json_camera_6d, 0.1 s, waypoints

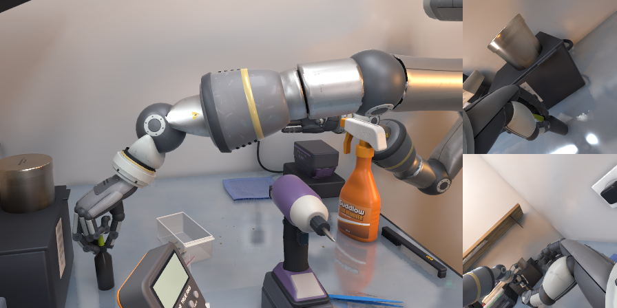R 146 -74 936, -45 23 -86, -89 -22 40, 58, tips 13 4 104, 18 74 105, 3 75 105, -10 76 102, -23 76 91. L -197 136 684, 0 95 30, 93 -11 35, 7, tips 13 -29 104, 21 -47 105, 4 -50 105, -8 -33 52, -17 -33 47. Camera 413, 0 -95 -30
{"right": {"position": [0.146, -0.074, 0.936], "rotation": [0.094, -0.947, -0.306, -0.890, -0.217, 0.401], "gripper": 0.058, "thumb": [0.013, 0.004, 0.104], "index": [0.018, 0.074, 0.105], "middle": [0.003, 0.075, 0.105], "ring": [-0.010, 0.076, 0.102], "little": [-0.023, 0.076, 0.091]}, "left": {"position": [-0.197, 0.136, 0.684], "rotation": [-0.362, -0.285, 0.887, 0.932, -0.106, 0.346], "gripper": 0.007, "thumb": [0.013, -0.029, 0.104], "index": [0.021, -0.047, 0.105], "middle": [0.004, -0.050, 0.105], "ring": [-0.008, -0.033, 0.052], "little": [-0.017, -0.033, 0.047]}}

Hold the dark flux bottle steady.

{"right": {"position": [0.147, -0.074, 0.936], "rotation": [0.080, -0.951, -0.298, -0.891, -0.202, 0.406], "gripper": 0.058, "thumb": [0.013, 0.004, 0.104], "index": [0.018, 0.074, 0.105], "middle": [0.003, 0.075, 0.105], "ring": [-0.010, 0.075, 0.102], "little": [-0.023, 0.076, 0.091]}, "left": {"position": [-0.197, 0.136, 0.684], "rotation": [-0.362, -0.285, 0.888, 0.932, -0.106, 0.346], "gripper": 0.000, "thumb": [0.014, -0.042, 0.100], "index": [0.019, -0.041, 0.102], "middle": [0.004, -0.042, 0.101], "ring": [-0.008, -0.034, 0.051], "little": [-0.017, -0.033, 0.046]}}
